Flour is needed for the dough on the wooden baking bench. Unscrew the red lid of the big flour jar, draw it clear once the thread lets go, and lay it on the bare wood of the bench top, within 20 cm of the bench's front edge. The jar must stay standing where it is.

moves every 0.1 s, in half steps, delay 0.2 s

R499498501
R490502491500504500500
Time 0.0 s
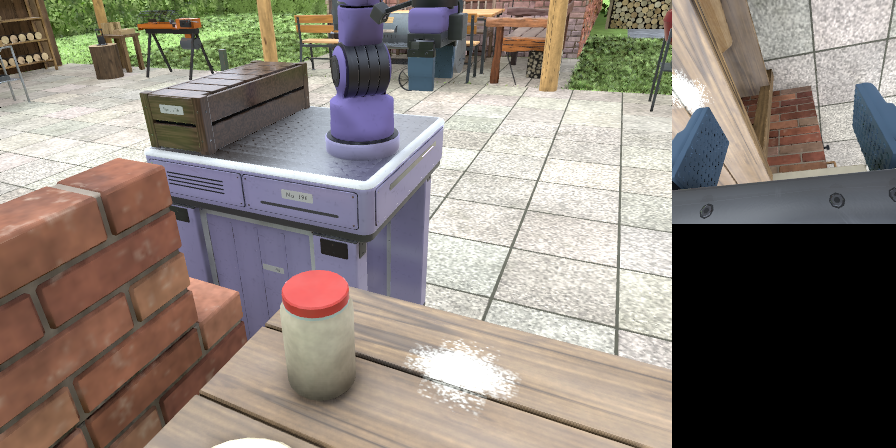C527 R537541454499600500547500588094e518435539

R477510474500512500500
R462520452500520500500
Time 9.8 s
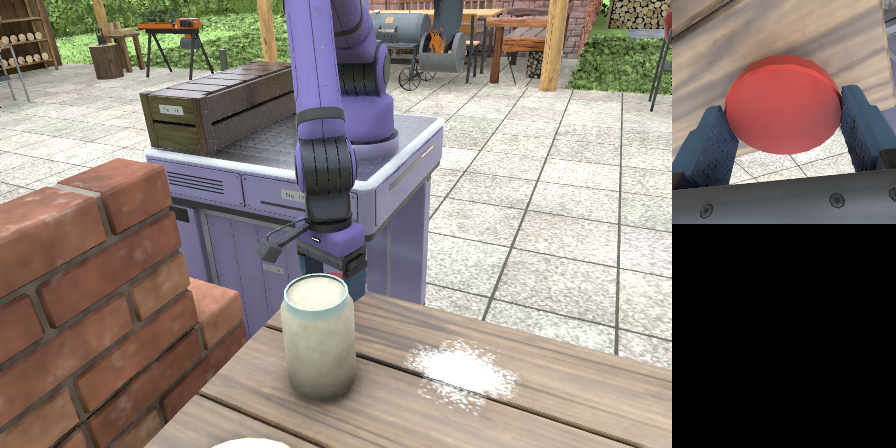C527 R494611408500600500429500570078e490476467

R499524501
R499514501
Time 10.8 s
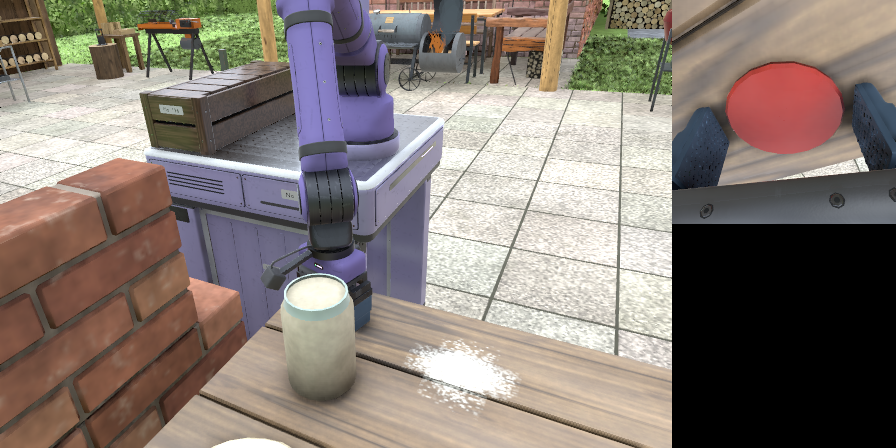C527 R494618408500600500429500570094e490480464

R497478503
R499454504
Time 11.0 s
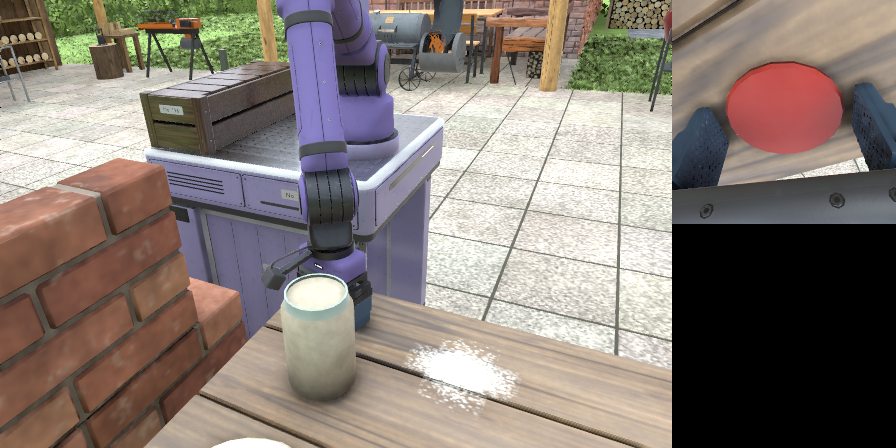C527 R494618408500600500429500570094e490480464

R500428508
R502410513
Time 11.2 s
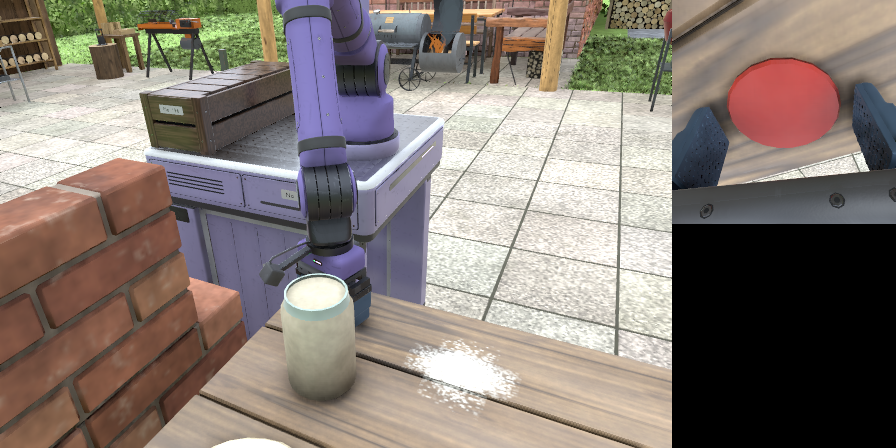C527 R494614408500600500429500570094e489477466

R504404522
R503406532
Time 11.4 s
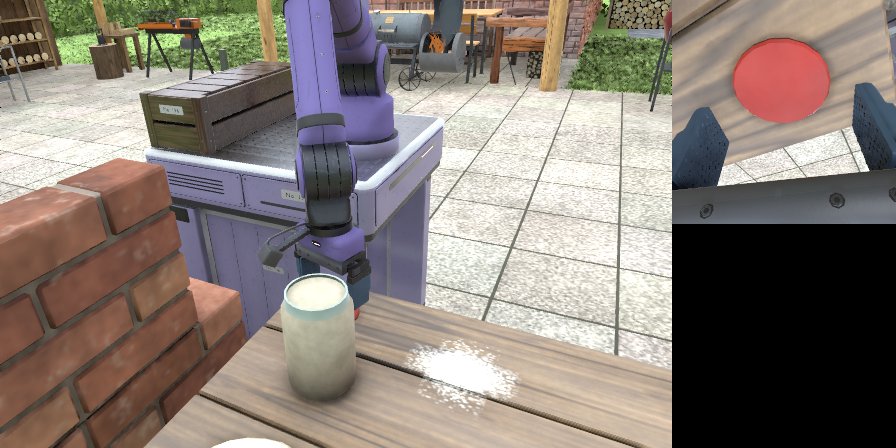C527 R494604409500600499429500570094e490471472

R505414537
R505424539
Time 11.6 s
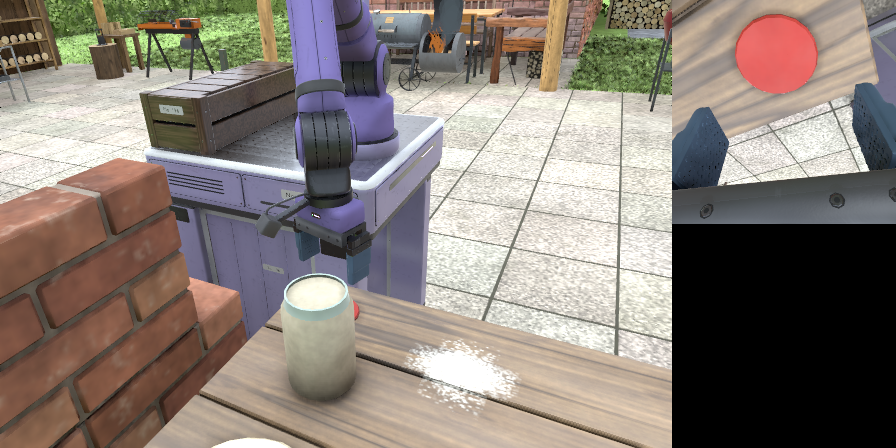C527 R495596411500600499429500570094e490467475

R504442531
R503460524
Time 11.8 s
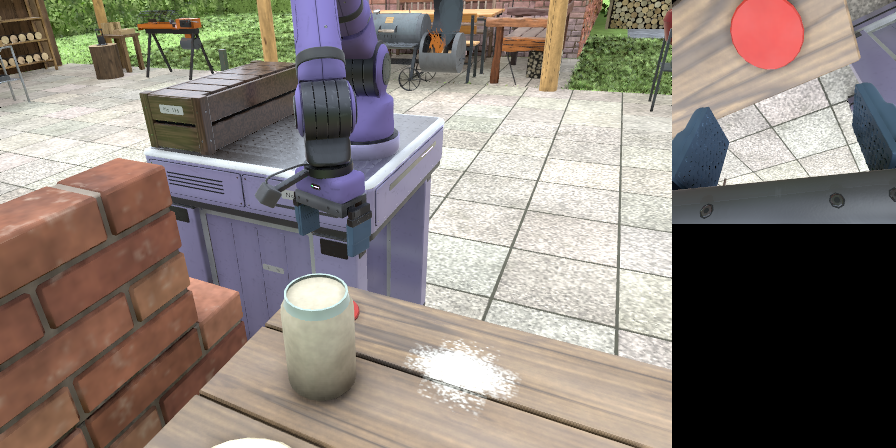C527 R495588415500600499429500570094e491461483

R501480514
hold
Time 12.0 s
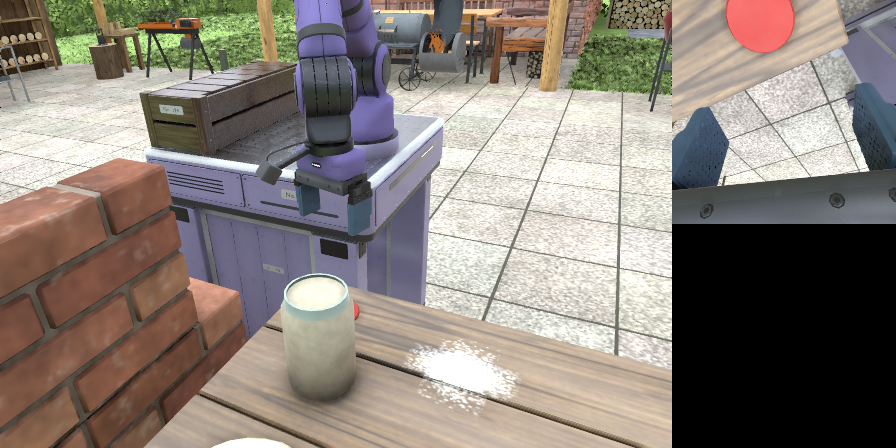C527 R496582418500600499429500570094e492456488

hold
hold
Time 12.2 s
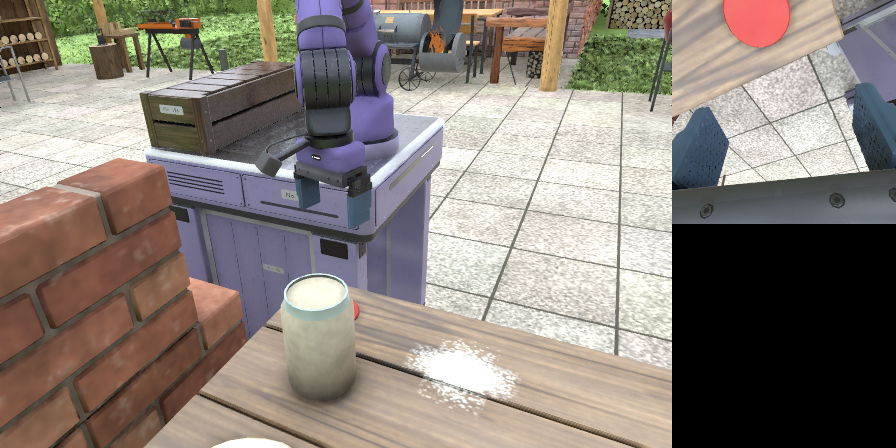C527 R496581419500600500429500570094e492455491

hold
hold
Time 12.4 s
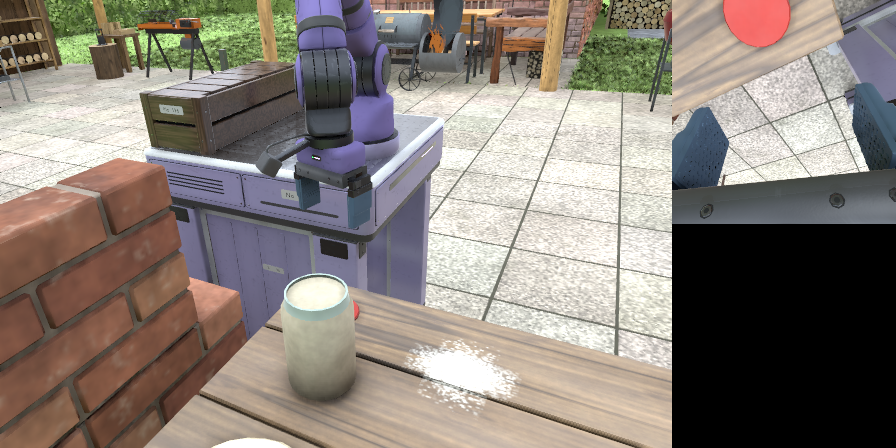C527 R496581419500600500429500570094e492455490

hold
hold
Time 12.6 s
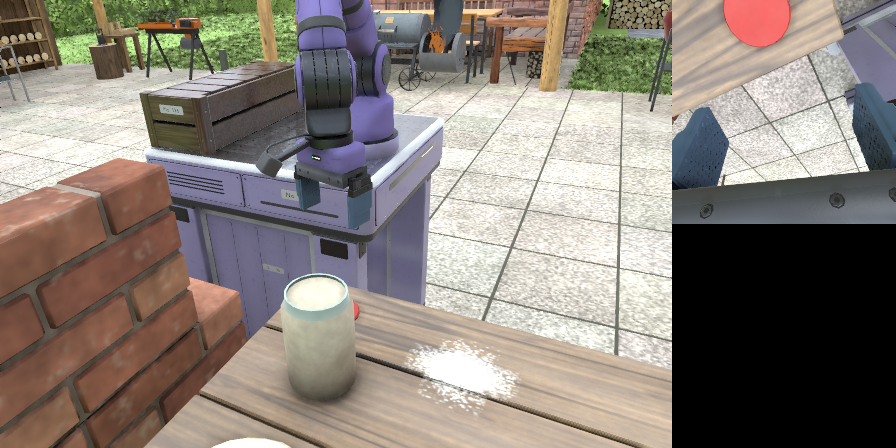C527 R496581419500600500429500570094e492455490

hold
hold
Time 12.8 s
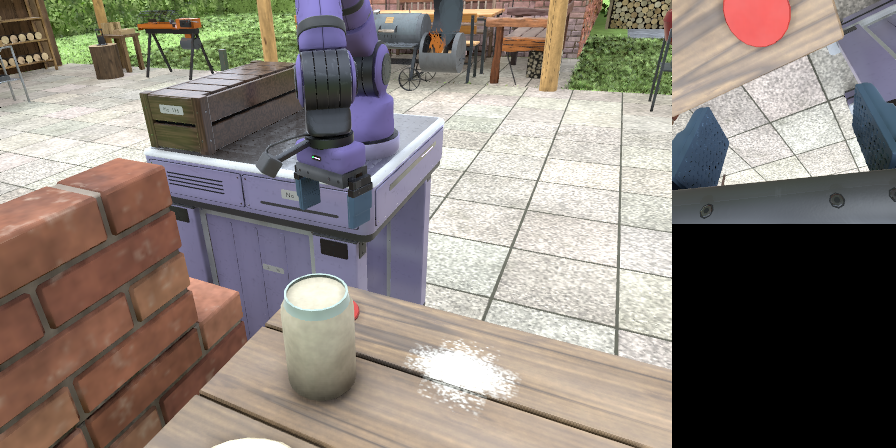C527 R496581419500600500429500570094e492455490

hold
hold
